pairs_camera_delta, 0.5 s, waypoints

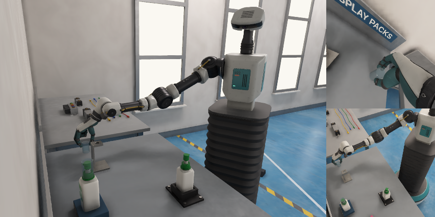R -399 181 1174, -5 96 26, -93 6 -37, 31, tips 15 23 125, 24 69 126, 7 69 126, -10 41 66, -21 40 59. Base. Camera 1375, 2 -96 -28

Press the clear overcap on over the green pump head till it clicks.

position x=+0 y=+0 z=+0 grip=-17 thumb thumb_x=+2 thumb_y=+19 thumb_z=-6 index index_x=-1 index_y=-10 index_z=-3 middle middle_x=-1 middle_y=-11 middle_z=-5 ring ring_x=+0 ring_y=+0 ring_z=-5 little little_x=+0 little_y=+0 little_z=-3 | base forward=+0 left=+0 turn_left=+0.0
